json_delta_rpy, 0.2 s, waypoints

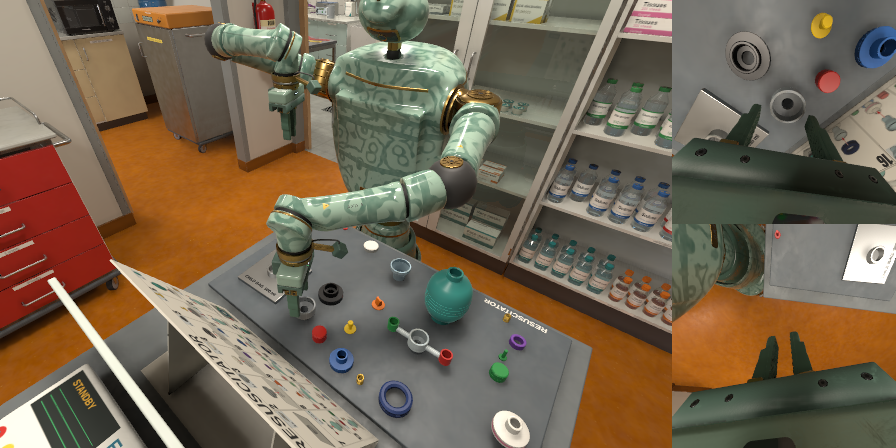R 332 -149 271, 0 0 -100, 94 34 0, 18. L 602 136 66, 0 0 -100, 86 50 0, 63. Base. Camera 925 489 625, -62 -49 -61, -63 77 2

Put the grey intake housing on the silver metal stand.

{"right": {"position": {"x": 0.2, "y": -0.2, "z": -0.2}}, "left": {"position": {"x": -2.7, "y": 10.3, "z": -16.6}, "rotation": {"roll": -0.2, "pitch": 0.1, "yaw": 0.0}}, "base": {"forward": 0.0, "left": 0.1, "turn_left": 0.0}}
